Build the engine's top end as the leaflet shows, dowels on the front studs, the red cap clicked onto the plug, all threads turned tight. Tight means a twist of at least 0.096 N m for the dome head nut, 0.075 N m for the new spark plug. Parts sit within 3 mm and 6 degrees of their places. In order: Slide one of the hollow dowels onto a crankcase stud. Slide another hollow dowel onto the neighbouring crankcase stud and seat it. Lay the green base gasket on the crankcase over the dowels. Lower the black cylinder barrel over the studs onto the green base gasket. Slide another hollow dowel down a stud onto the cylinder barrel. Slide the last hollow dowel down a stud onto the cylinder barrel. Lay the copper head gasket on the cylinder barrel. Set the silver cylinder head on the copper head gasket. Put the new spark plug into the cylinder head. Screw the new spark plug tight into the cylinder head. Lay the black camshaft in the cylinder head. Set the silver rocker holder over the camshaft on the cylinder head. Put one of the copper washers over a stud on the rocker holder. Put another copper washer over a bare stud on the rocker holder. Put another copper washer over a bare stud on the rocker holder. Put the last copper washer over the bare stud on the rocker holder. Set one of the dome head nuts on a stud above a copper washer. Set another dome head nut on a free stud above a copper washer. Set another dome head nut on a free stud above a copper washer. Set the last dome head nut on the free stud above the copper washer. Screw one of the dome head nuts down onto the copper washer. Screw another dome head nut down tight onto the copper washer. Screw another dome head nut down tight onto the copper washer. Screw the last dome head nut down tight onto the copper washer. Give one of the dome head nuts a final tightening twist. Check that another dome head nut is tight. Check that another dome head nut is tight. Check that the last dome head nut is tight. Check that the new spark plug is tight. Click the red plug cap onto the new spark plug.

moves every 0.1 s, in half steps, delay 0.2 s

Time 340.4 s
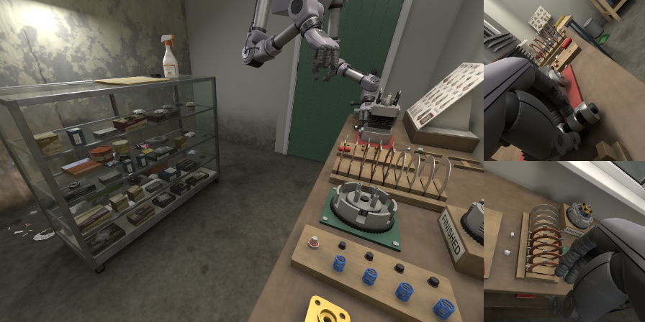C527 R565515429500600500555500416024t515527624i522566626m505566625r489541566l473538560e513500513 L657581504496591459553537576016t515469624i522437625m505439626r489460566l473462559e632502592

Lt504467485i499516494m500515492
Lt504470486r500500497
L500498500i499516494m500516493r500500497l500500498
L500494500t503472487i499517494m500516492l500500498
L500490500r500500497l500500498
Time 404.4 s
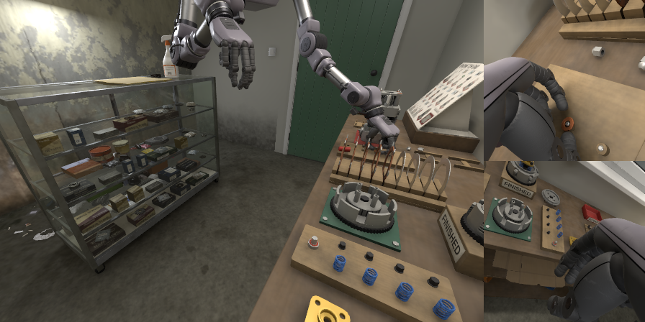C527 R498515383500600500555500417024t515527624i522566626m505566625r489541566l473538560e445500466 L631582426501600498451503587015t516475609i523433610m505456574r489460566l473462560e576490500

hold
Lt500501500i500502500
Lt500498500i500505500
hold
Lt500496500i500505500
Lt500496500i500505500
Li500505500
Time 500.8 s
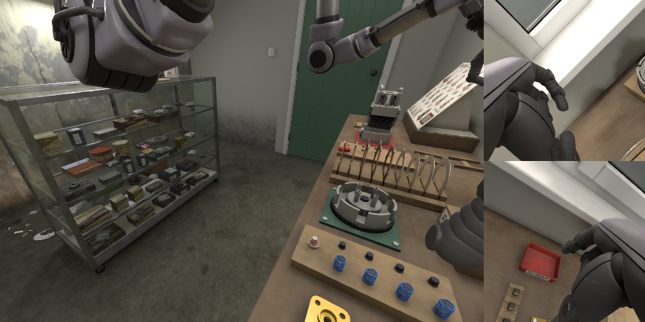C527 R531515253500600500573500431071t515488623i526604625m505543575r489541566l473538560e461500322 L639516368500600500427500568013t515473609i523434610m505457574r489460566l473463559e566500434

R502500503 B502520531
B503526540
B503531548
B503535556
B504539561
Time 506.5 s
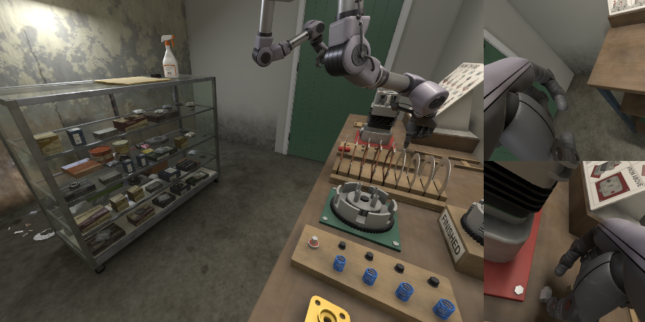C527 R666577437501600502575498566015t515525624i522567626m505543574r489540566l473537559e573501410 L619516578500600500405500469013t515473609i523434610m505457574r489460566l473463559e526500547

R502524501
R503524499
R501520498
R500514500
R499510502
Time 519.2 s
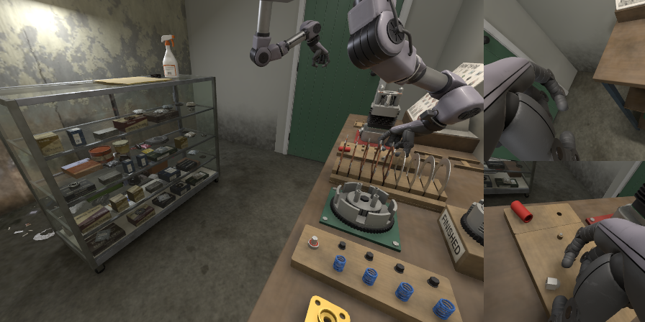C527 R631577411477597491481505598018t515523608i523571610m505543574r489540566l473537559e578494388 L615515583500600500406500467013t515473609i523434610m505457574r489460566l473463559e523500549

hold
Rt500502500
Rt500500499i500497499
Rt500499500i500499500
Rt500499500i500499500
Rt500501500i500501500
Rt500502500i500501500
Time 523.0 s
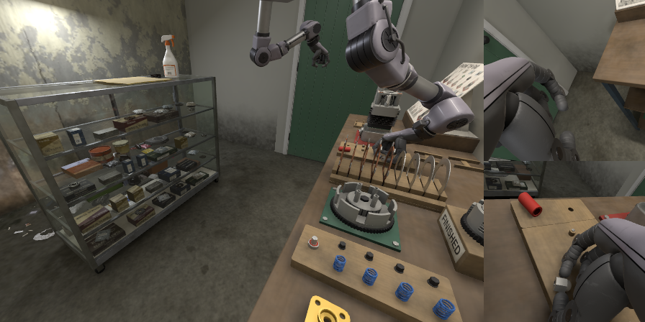C527 R628584413475596490477504597009t516526608i522557609m505543574r489540566l473537559e580496395 L615515583500600500406500467013t515473609i523434610m505457574r489460566l473463559e523500549

Ri500495500
hold
hold
Ri500495500
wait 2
Rt500502500i500499499
Rt500504499i500497498m500500498r500500498l500501499
Rt500506499i500495498m500500497r500500497l500500497
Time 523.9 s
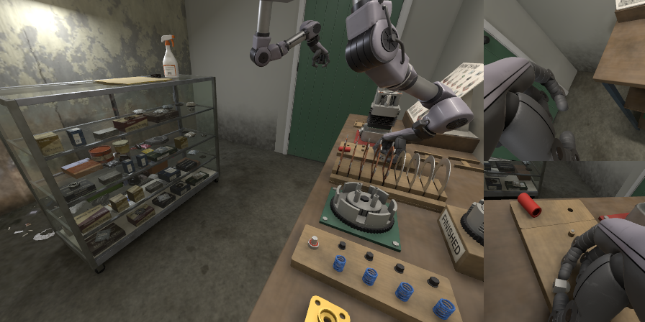C527 R628584413475596490477504597008t516526608i522555609m505543574r489540566l473537559e580496395 L615515583500600500406500467013t515473609i523434610m505457574r489460566l473463559e523500549

R497504497t500504499m500500497
R496500498m500500497r500500497l500500498
R498494499500500500500t500504499i500494498m500500497r500500497l500500498
R498486499t500505499i499494498m500500497l500500498
R501480498t500503499i499495498m500500497r500500497l500500498
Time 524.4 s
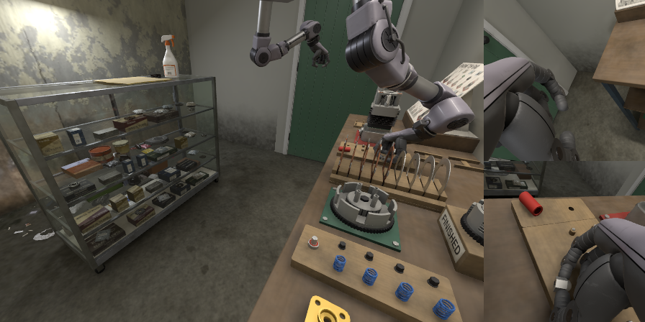C527 R628584413476596490477505597004t515529608i521553609m505543570r489540562l473538556e580496394 L615516583500600500406500467013t515473609i523434610m505457574r489460566l473463559e523500549

R501478498i500497499m500500497r500501498l500501498
R500484500m500501499l500501499
Rr500501500l500501500
Rm500500501r500500501
hold
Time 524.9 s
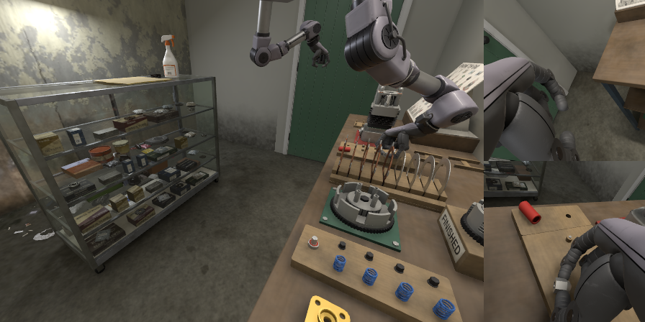C527 R628580413476596490477505597005t515529608i521553610m505544567r488541559l473539554e578495392 L615515583500600500406500467013t515473609i523434610m505457574r489460566l473463559e523500549

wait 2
R505492504503500499500
R509482509504498495500
R515468516509498491500
R522454523512496488500
R531438532516494485500
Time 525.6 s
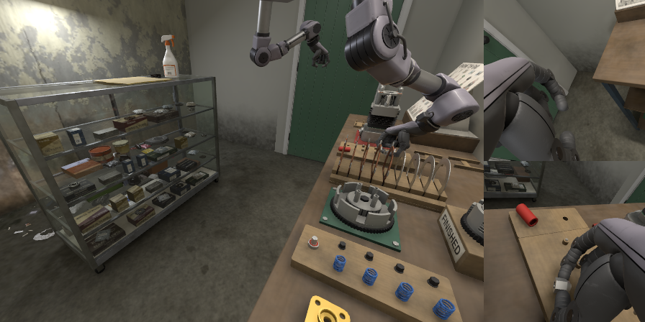C527 R629578414477597491477503597004t515529608i521553610m505544567r488541560l473539554e578495391 L615515583500600500406500467013t515473609i523434610m505457574r489460566l473463559e523500549

R540424543520494481500
R544414547523492478500
R543414546523492478500
R544412547523492478500t502504499i500495498
R546412548523492478500t502504498m500500499r500501499
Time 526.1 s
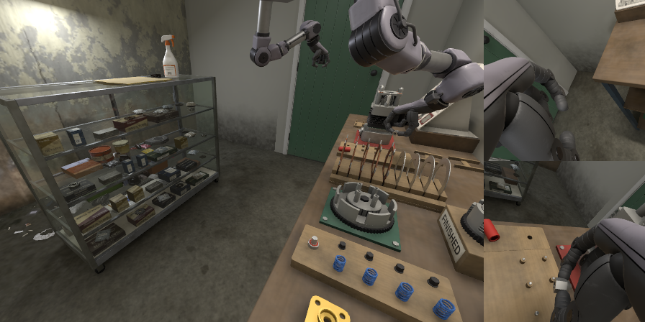C527 R640558425495600508470491595004t515529608i521553610m505544567r488541560l473539554e577491382 L615516583500600500406500467013t515473609i523434610m505457574r489460566l473463559e523500549

R546414548523492478500t502505498i499494497m500501498r500501498l500501499
R544414549526492477500l500501498
R545412550527492475500m500501498r500501498
R545420551527492475500m500500498r500501498l500501498
R539434558530490472500m500500498
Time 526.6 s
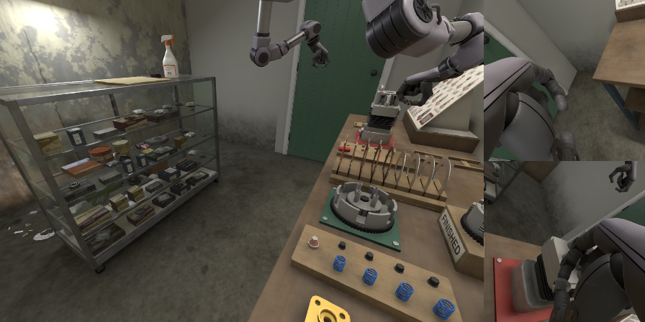C527 R651536438513595528460480590005t515529609i521553610m505544565r488542558l472539553e582487377 L615515583500600500406500467013t515473609i523434610m505457574r489460566l473463559e523500549

R533452562536488466500
R522484563539488463500
R514506566540486461500
R509518566540486461500t502504498i500496497
R509520561536488464500t501503499i500497498m500500502r500499502l500499502
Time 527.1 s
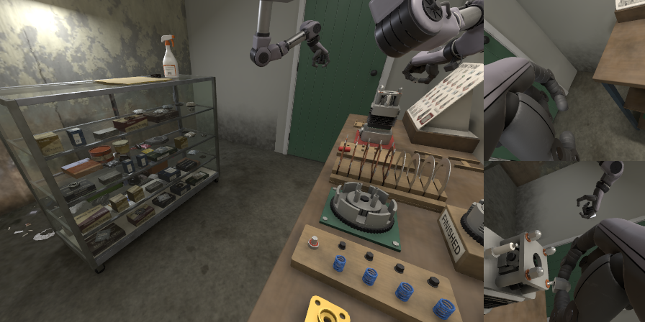C527 R662520457536572559442467575005t515529609i521553610m505545563r488543556l472540551e587489383 L615516583500600500406500467013t515473609i523434610m505457574r489460566l473463559e523500549

R507520552532490469500m500499503r500499503
R506516545529490471500m500499503r500499503l500499503
R506512536522492477500m500500503r500499502l500499502
R504510528515494483500
R502508519509496489500
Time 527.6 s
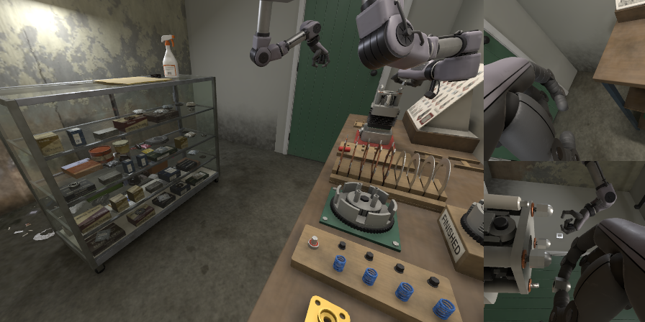C527 R664523471545540580426467559005t516529609i521553610m505544566r488542559l472539553e588495395 L615515583500600500406500467013t515473609i523434610m505457574r489460566l473463559e523500549

R501504512507498494500
R503502503503500497500
hold
R500500500
hold
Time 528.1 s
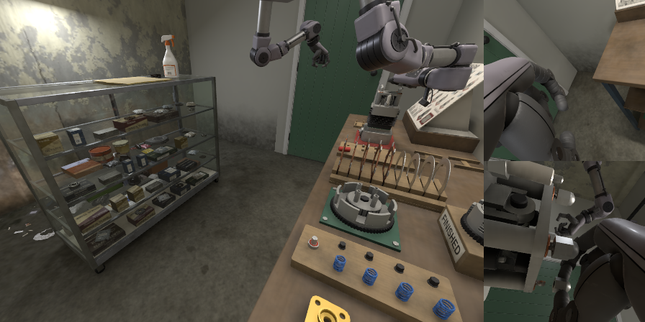C527 R665525476546528584421469553005t516529609i521553610m505544568r488541560l473539554e590496400 L615516583500600500406500467013t515473609i523434610m505457574r489460566l473463559e523500549

hold
R500502500499500497500
R498506499499500493500
R497510501497500492500
R497510501497500492500
R500508500498500495500
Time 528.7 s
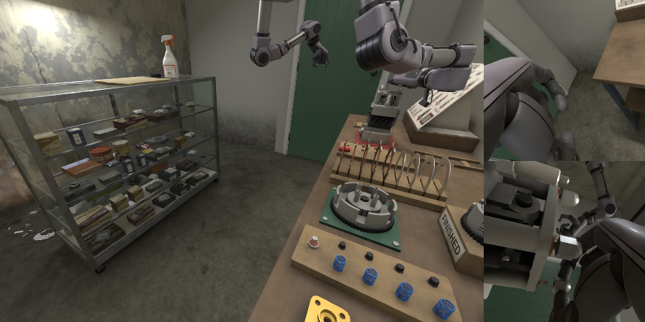C527 R665525476547527584420472553005t516529609i521553610m505544568r488541560l473539554e590496400 L615516583500600500406500467013t515473609i523434610m505457574r489460566l473463559e523500549

hold
R500502500
R499502502
R500502500
R500502500
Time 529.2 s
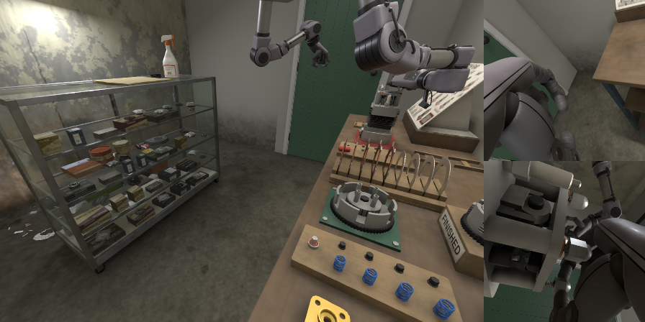C527 R665527476548526584420475554005t516529609i521553610m505544568r488541560l473539554e589496401 L615516583500600500406500467013t515473609i523434610m505457574r489460566l473463559e523500549

R501504498
R500508500
R500508500
R499506502
hold
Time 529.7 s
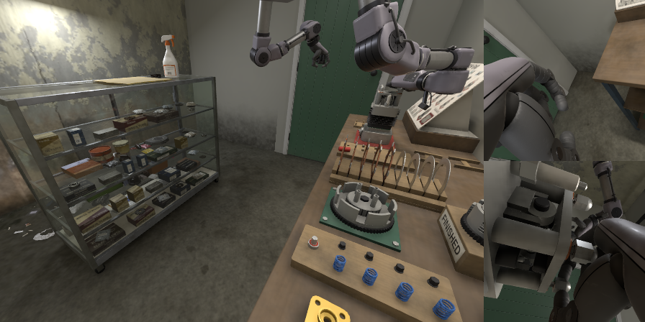C527 R665529476548526584420475554005t516529609i521553610m505544568r488541560l473539554e589496402 L615516583500600500406500467013t515473609i523434610m505457574r489460566l473463559e523500549

hold
Rt501503499i500498500
Rt500501500i500499500
Rt500499500i500501500
hold
Rt500499500
Rt500499500i500501500
Rt500497500i500503500
Rt501494499i501509500m500500502r500500502l500500502
Rt501493500i501511500m500499504r500499504l500499503
Rt501498500m500499505r500499505l500499504
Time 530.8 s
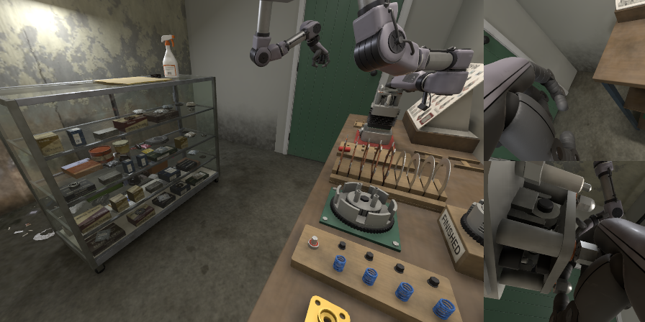C527 R665529476548526584420475554010t515525609i522556610m505544568r488541560l473539554e589496402 L615516583500600500406500467013t515473609i523434610m505457574r489460566l473463559e523500549

Rt500502500
R501496498t500505500m500500502r500500502l500500502
R501488498m500500501r500500501
R500476500t500504500m500500501r500500501
R500464500
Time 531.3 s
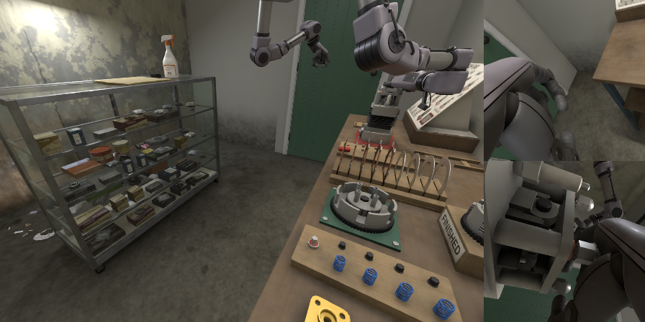C527 R665528476548526584420475554016t516524609i523566610m505543573r489540565l473538559e589496402 L615516583500600500406500467013t515473609i523434610m505457574r489460566l473463559e523500549

R502464492495502506500
R504470482488502512500
R507478470483504518500
R509486462478508525500
R508500453472510531500
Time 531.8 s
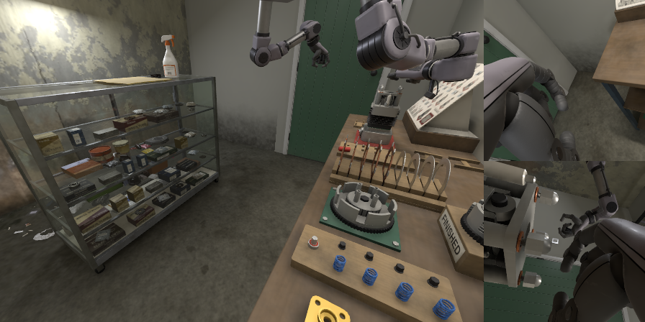C527 R666520472547537580423473557013t516527609i523566610m505543574r489540566l473538559e589494395 L615515583500600500406500467013t515473609i523434610m505457574r489460566l473463559e523500549

R511512443468514536500
R514522436465518537500
R515532430465522539500
R515536430465526539500
R514538432466528535500
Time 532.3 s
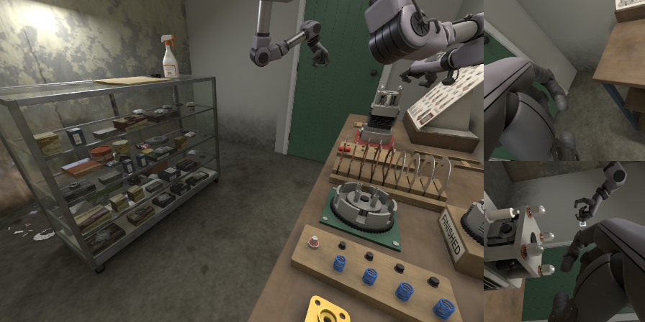C527 R668524458540569561440470574013t516527609i523566610m505543574r489540566l473538559e590491388 L615516583500600500406500467013t515473609i523434610m505457574r489460566l473463559e523500549

R513542438471528529500
R512546446477524522500
R509544458481520518500
R506536468484516515500
R504526478491510511500
